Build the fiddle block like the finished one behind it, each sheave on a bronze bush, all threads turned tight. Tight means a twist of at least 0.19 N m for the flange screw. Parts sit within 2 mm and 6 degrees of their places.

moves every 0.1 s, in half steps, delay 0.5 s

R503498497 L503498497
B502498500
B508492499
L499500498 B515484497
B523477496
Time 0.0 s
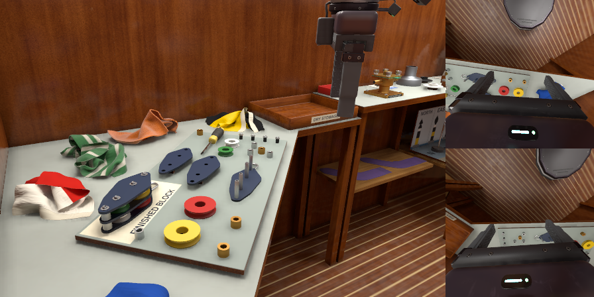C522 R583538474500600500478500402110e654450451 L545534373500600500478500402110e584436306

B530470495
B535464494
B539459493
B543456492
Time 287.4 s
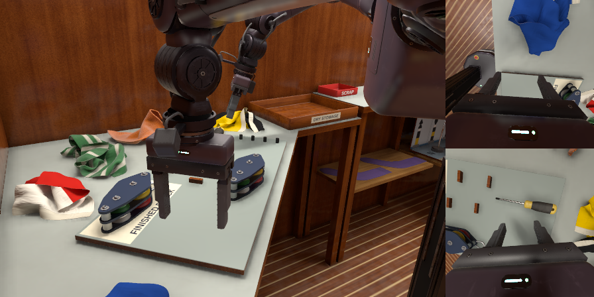C522 R504576508464593488485507599060e596484541 L489572354500600500404500528080e534489297

R491528536473446527500e400540478
R494536531474458521500
R496538524476468515500
R502524512485482507500
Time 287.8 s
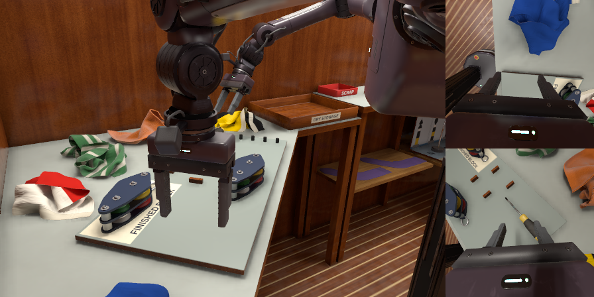C522 R499578520460572443422505562060e597494542 L489572354500600500404500528080e534489297

R503506503494494502500
R503496500
hold
hold
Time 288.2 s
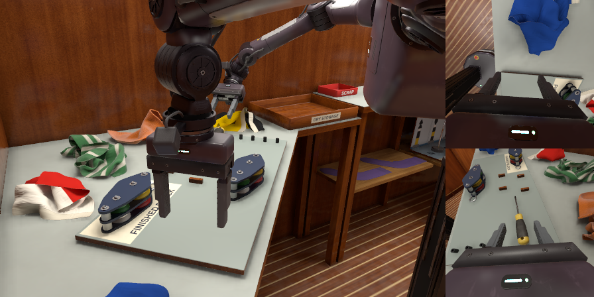C522 R497586528474552419405500531060e575506536 L489572354500600500404500528080e534489297

hold
hold
R502498496
hold
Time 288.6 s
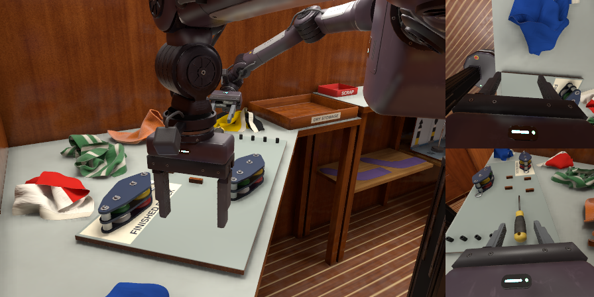C522 R497587528476550417404500528060e573508535 L489572354500600500404500528080e534489297

hold
hold
R501512492
R499528486
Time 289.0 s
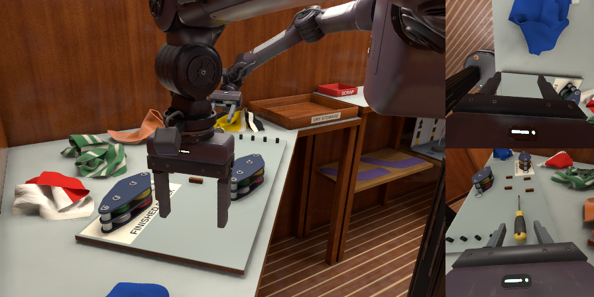C522 R497587528476550417404500528060e573508535 L489572354500600500404500528080e534489297

R499538480
R496538480
R498534481
R500526484501502502500
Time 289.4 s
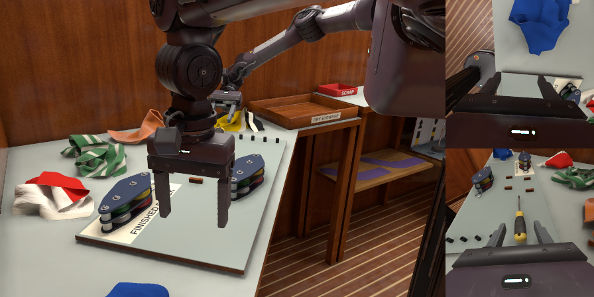C522 R496588527476550417404500528060e573509535 L489572354500600500404500528080e534489297

R502514490
hold
hold
R502498499500500500460
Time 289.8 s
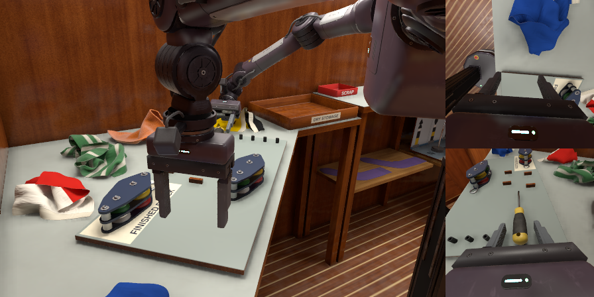C522 R496597523476550417404500528060e571515532 L489572354500600500404500528080e534489297

R502498499500500500460
R502498499500500500460
R502498499500500500460
R503498497500500500461
hold
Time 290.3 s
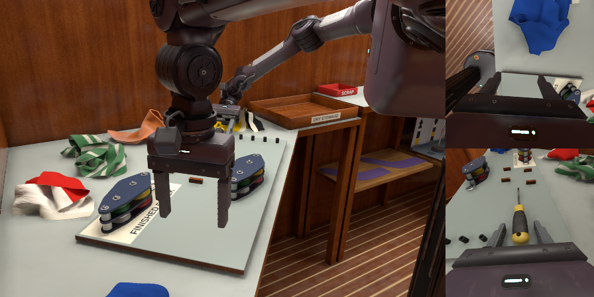C522 R496599522475550417404500529060e571516532 L489572354500600500404500528080e534489297

hold
hold
hold
hold
